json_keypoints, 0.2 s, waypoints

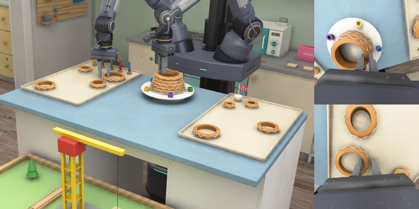R 457 -299 22, 0 0 -100, 35 -94 0, 26. L 440 -13 98, 0 0 -100, -46 -89 0, 13. Base. Camera 2039 865 704, -80 -45 -39, -50 86 5
{"right": {"points": [456.3, -298.8, 141.9, 448.7, -277.2, 21.8, 464.7, -320.8, 21.9]}, "left": {"points": [440.7, -13.2, 217.6, 432.8, -27.7, 97.6, 448.1, 1.9, 97.7]}, "base": [0.0, 0.0, 0.000]}

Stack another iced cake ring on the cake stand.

{"right": {"points": [455.8, -298.8, 141.9, 451.2, -285.2, 21.9, 461.3, -312.8, 22.0]}, "left": {"points": [440.1, -12.3, 217.2, 429.3, -33.4, 97.3, 450.7, 7.7, 97.1]}, "base": [0.0, 0.1, 0.000]}
